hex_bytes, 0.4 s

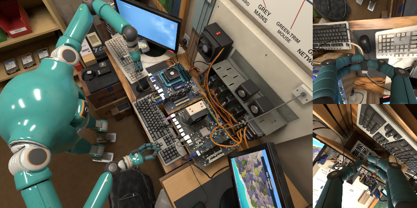R 12 884 148, 85 29 45, -52 61 59, 12, tips 0 -15 145, 12 14 147, -12 14 147. L -98 823 611, 8 99 -13, -37 15 92, 7, tips 0 12 128, 12 -10 130, -12 -14 132. Base. Camera 1776, 2 91 42, 100 -2 0

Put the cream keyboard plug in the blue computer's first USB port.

800800800800800800E598008008008008008008008008008675168198867F8838FFF800800800800800800800800800800800800
